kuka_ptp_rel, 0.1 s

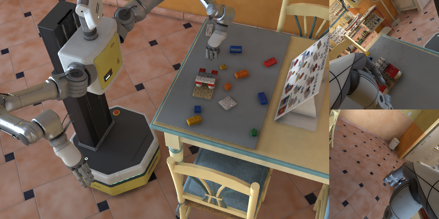R joints 82 134 -70 101 -76 70 -165, 371 -621 285, 0 0 -100, 90 -43 0, 104, tips 9 -10 133, 25 112 135, 7 113 135, -11 113 131. L joints 72 83 -62 109 132 -68 -66, 557 295 93, 9 -6 -99, 19 98 -4, 11, tips 17 -32 122, 18 -70 124, 7 -47 79, -11 -43 71. Torso joints 555. Base. Camera 1070 -1174 1608, -31 55 -78, 91 41 -7

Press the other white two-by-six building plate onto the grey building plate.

L: PTP_REL {A1 -0.88, A2 0.09, A3 0.68, A4 -2.43, A5 1.05, A6 -4.24, A7 -5.17}
L: GRIP(11.4)
